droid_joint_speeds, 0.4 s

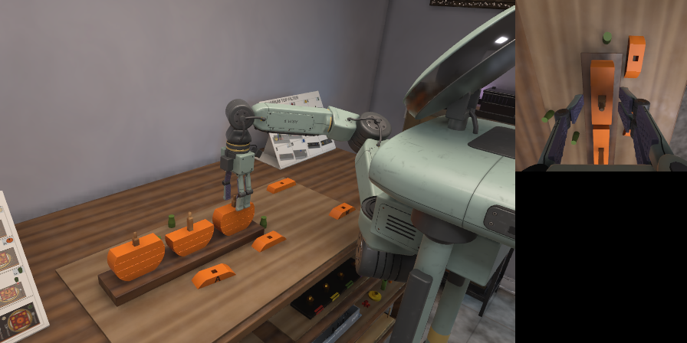R joints 55 115 -75 108 -61 94 149, 659 42 141, 0 2 -100, -100 3 0, 57. Torso joints 588. Base. Camera -35 686 654, 63 -66 -41, -71 -71 6

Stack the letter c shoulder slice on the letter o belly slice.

[0.13, -0.36, 0.17, -0.28, -0.34, 0.43, -2.08, 0.52, 0.003, 0.000, 0.000, 0.000]
